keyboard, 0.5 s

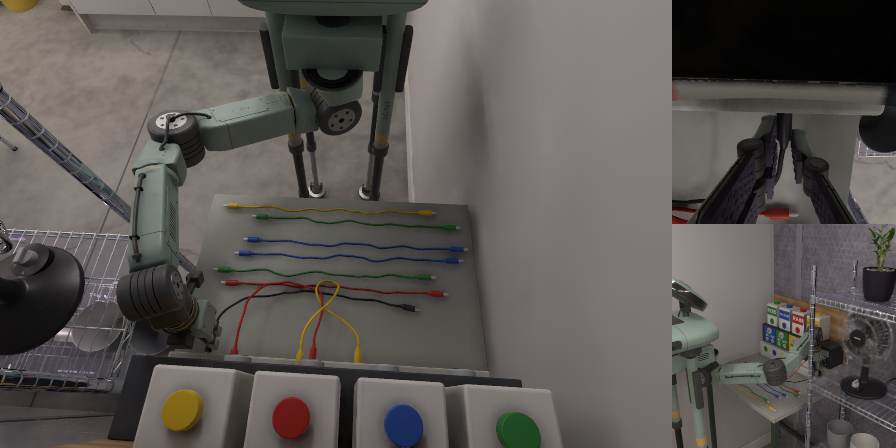R -269 730 118, 0 100 -9, -100 0 4, 12. Base. Camera 802, -2 89 45, 100 2 0

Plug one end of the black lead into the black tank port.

> d1 f2 s16 k1 x12
